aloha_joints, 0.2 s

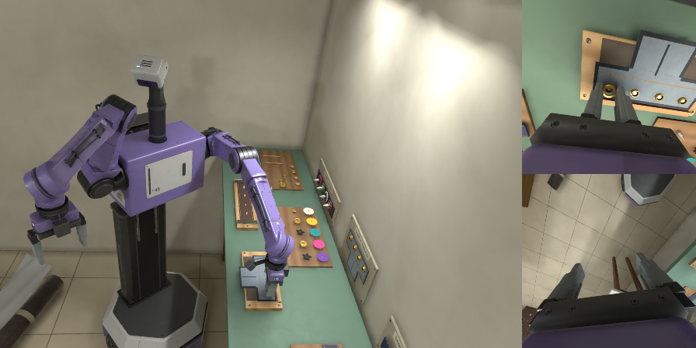R joints 165 -15 -54 101 51 -98 -25, 360 -466 336, 0 0 -100, 0 100 0, 94. L joints 114 -15 9 49 18 -75 91, 635 68 47, 0 0 -100, -79 62 0, 24. Torso joints 736. Base. Camera 1165 -666 1099, -55 63 -55, 69 72 12
[1.981, -0.260, 0.162, 0.853, 0.319, -1.312, 1.596, 0.26, 2.879, -0.258, -0.941, 1.770, 0.893, -1.719, -0.444, 1.00, 0.736, 0.000, 0.000, 0.000]

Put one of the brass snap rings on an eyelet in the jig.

[1.968, -0.259, 0.158, 0.850, 0.315, -1.301, 1.590, 0.00, 2.878, -0.259, -0.940, 1.770, 0.894, -1.719, -0.443, 1.00, 0.736, 0.000, 0.000, 0.000]
